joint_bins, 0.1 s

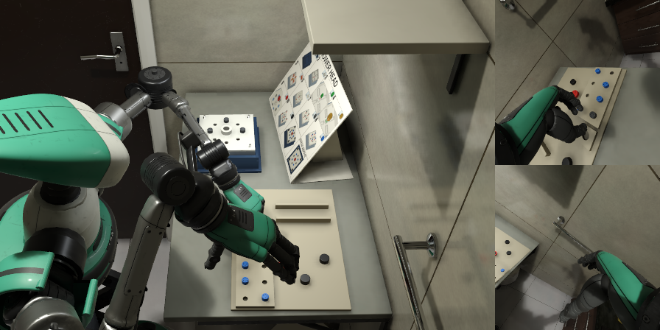R joints 136 52 -64 88 -91 115 -145, 439 -272 484, 0 0 -100, 100 0 0, 96, tips 15 -12 123, 21 106 124, 4 106 125, -13 107 122, -28 104 102. L joints 91 69 -83 134 68 -58 33, 436 124 80, 1 -1 -100, -80 60 -2, 25, tips 15 -27 125, 24 -67 125, 7 -66 125, -10 -40 66, -21 -39 60. Torso joints 207. Base. Camera 427 -762 1154, 1 72 -69, 100 -1 1

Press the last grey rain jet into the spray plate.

128 128 128 128 128 128 128 255 128 128 128 128 128 128 128 128 128 128 128 128 128 128 128 125 124 126 126 125 131 126 65 128 128 128 128 128 128 128 128 128 128 128 128 128 128 128 128 128 128 128
